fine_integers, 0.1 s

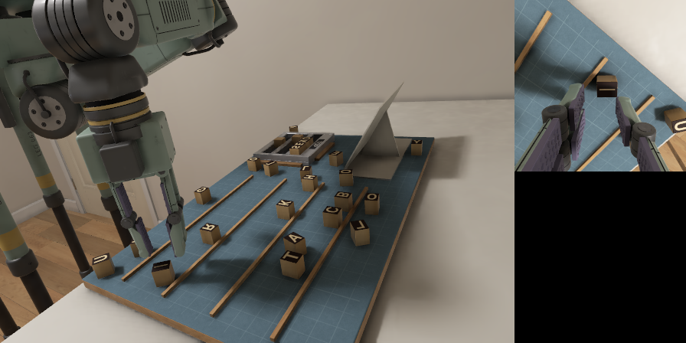R 617 -233 76, 0 1 -100, -88 -47 0, 30. Base. Camera 893 -506 295, -40 83 -39, 92 36 -16
61737,-23257,7553,-26920,16081,33,3018,0,0,0

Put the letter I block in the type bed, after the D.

61608,-24429,7548,-27118,15922,-41,3019,3,2,1
